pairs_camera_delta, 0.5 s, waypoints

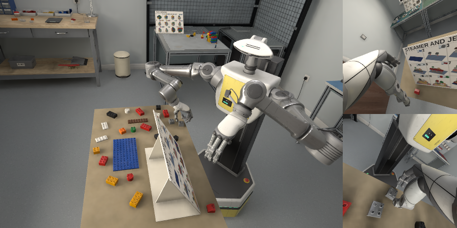R 67 36 1367, -7 80 59, 99 1 11, 44, tips 14 21 134, 25 81 135, 6 81 135, -11 43 71. L 173 125 794, -7 80 59, 70 -39 60, 104, tips 9 10 133, 25 -112 135, 7 -113 135, -11 -113 131. Base. Camera 884, 7 -80 -59

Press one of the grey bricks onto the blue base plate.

R: position x=+3 y=+17 z=+19 rotation rx=+0.1 ry=+1.3 rz=+0.4 thumb thumb_x=+0 thumb_y=+0 thumb_z=+0 index index_x=+0 index_y=+0 index_z=+0 middle middle_x=+0 middle_y=+0 middle_z=+0 ring ring_x=+1 ring_y=+0 ring_z=+0 | L: position x=+0 y=+0 z=+0 | base forward=+0 left=+0 turn_left=+0.0
